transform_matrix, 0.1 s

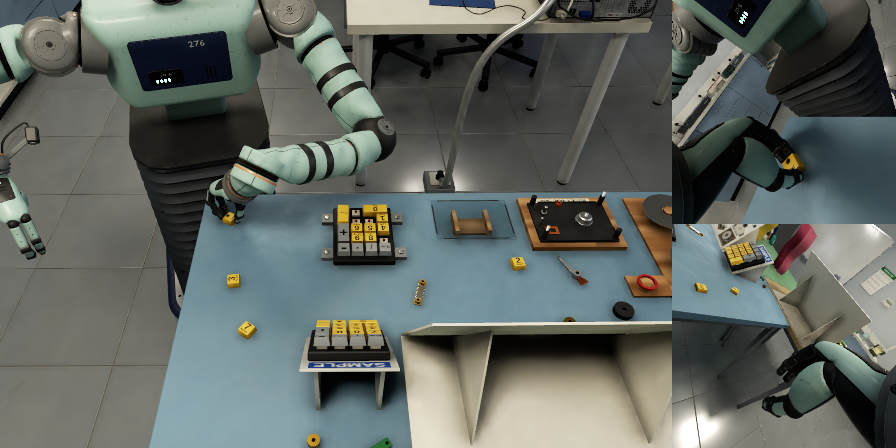R 494 -269 929, 4 2 -100, 95 30 4, 32, tips 13 17 105, 18 62 105, 3 62 106. L 394 37 815, -3 -3 -100, 72 69 -4, 19, tips 13 -22 105, 18 -53 106, 3 -53 106. Base. Camera 1173 62 1575, -67 16 -72, 24 97 0
right matrix: -0.297 0.954 0.035 0.494 0.955 0.297 0.021 -0.269 0.009 0.040 -0.999 0.929; gripper: 0.032; thumb: 0.013 0.017 0.105; index: 0.018 0.062 0.105; middle: 0.003 0.062 0.106
left matrix: -0.690 0.723 -0.032 0.394 0.723 0.690 -0.029 0.037 0.001 -0.044 -0.999 0.815; gripper: 0.019; thumb: 0.013 -0.022 0.105; index: 0.018 -0.053 0.106; middle: 0.003 -0.053 0.106
base: 0.000 0.000 0.000

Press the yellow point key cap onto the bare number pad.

right matrix: -0.297 0.954 0.035 0.494 0.955 0.297 0.020 -0.269 0.008 0.039 -0.999 0.929; index: 0.017 0.062 0.105; middle: 0.003 0.061 0.105
left matrix: -0.690 0.723 -0.033 0.394 0.723 0.690 -0.029 0.037 0.001 -0.044 -0.999 0.815; gripper: 0.002; thumb: 0.014 -0.036 0.101; index: 0.018 -0.048 0.104; middle: 0.003 -0.052 0.105
